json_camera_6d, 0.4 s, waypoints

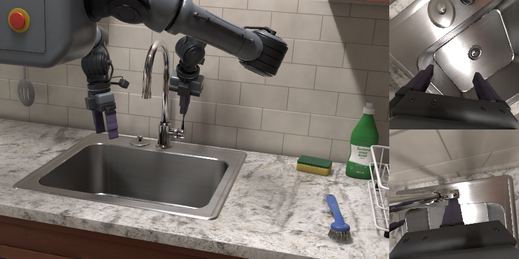R -33 -65 1641, -9 77 63, 97 22 -13, 0. L -267 7 1607, 11 96 25, 52 16 -84, 94. Base. Camera 733, 5 -95 -29
{"right": {"position": [-0.033, -0.065, 1.641], "rotation": [0.239, -0.601, 0.763, 0.966, 0.223, -0.127], "gripper": 0.000}, "left": {"position": [-0.267, 0.007, 1.607], "rotation": [0.848, -0.226, 0.479, 0.517, 0.160, -0.841], "gripper": 0.094}, "base": [0.000, 0.000, 0.000]}

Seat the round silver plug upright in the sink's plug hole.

{"right": {"position": [-0.016, -0.064, 1.596], "rotation": [0.244, -0.610, 0.754, 0.966, 0.224, -0.131], "gripper": 0.040}, "left": {"position": [-0.226, -0.041, 1.642], "rotation": [0.855, -0.307, 0.419, 0.490, 0.208, -0.847], "gripper": 0.054}, "base": [0.000, 0.000, 0.000]}
